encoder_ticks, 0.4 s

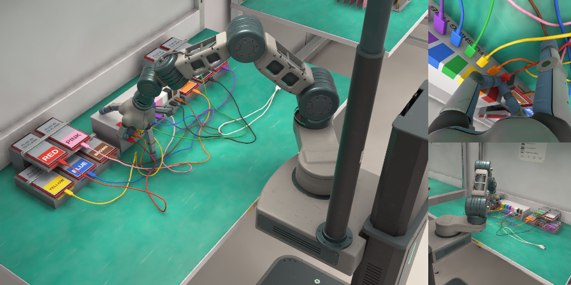R joints 52 -88 41 85 15 31 -65, 648 127 67, 43 3 -90, -2 100 3, 0, tips 0 -9 155, 108 0 150, 0 8 155, -106 0 151. Torso joints 557. Base. Camera -368 1107 1201, 44 -63 -64, -82 -58 0
2640,1046,2515,3016,2220,2401,1307,0,0,-9,155,108,0,150,0,8,155,-106,0,151,557,0,0,2048

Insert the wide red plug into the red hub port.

2641,1046,2516,3016,2222,2395,1312,20,0,-19,159,124,0,138,0,19,158,-124,0,138,557,0,0,2048
